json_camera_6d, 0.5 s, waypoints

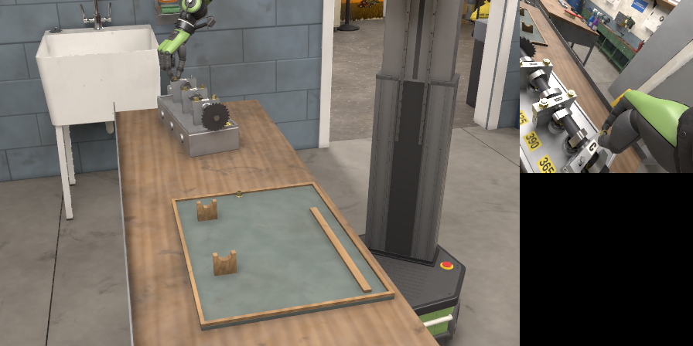R -266 -307 1919, 1 91 42, -72 30 -63, 2, tips 15 35 124, 16 59 126, 7 45 70, -10 42 62. Base. Camera 1562, -1 -90 -43
{"arm": {"position": [-0.266, -0.307, 1.919], "rotation": [0.693, 0.296, -0.657, -0.721, 0.298, -0.626], "gripper": 0.002, "thumb": [0.015, 0.035, 0.124], "index": [0.016, 0.059, 0.126], "middle": [0.007, 0.045, 0.070], "ring": [-0.010, 0.042, 0.062]}, "base": [0.000, 0.000, 0.000]}

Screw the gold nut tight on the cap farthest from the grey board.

{"arm": {"position": [-0.265, -0.307, 1.919], "rotation": [0.692, 0.297, -0.658, -0.722, 0.298, -0.625], "gripper": 0.005, "thumb": [0.006, 0.034, 0.124], "index": [0.026, 0.060, 0.126], "middle": [0.007, 0.045, 0.069], "ring": [-0.010, 0.042, 0.062]}, "base": [0.000, 0.000, 0.000]}
